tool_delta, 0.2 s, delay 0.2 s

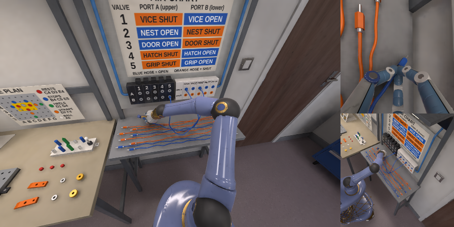R -173 584 603, -52 72 47, 31 -36 88, 0, tips 0 -6 148, 3 3 147, -9 7 148. Base. Head -10 41. Camera 616, 0 66 75, 100 0 0

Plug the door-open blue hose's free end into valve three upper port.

R504502493t500512493i489493493m514490491 B500500500
